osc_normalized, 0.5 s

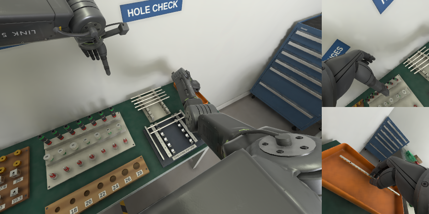R 572 -500 847, 1 -8 -100, -6 -99 8, 3, tips 13 32 104, 20 47 105, 5 47 106, -8 34 52, -17 33 47. L 562 -64 1197, 0 0 -100, -100 0 0, 81, tips 13 10 103, 18 -89 104, 3 -90 105, -11 -90 102, -24 -88 86. Base. Head -29 52. Camera 122 -38 1476, 54 -30 -79, -48 -88 0

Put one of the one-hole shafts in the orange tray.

[0.001, -0.001, -0.025, 0.000, 0.000, 0.000, 1.00, 0.002, -0.003, 0.006, 0.000, 0.000, 0.000, 0.000, 0.000, 0.000, 0.000, 0.000, 0.000, 0.000, 0.000, 0.000, 0.000, 0.000, 0.000, 0.000, 0.000, 0.000, -1.00, 0.000, 0.000, 0.000, 0.000, 0.000, 0.000, 0.000, 0.000, 0.000, 0.000, 0.000, 0.000, 0.000, 0.000, 0.000, 0.000, 0.000, 0.000, 0.000, 0.000]
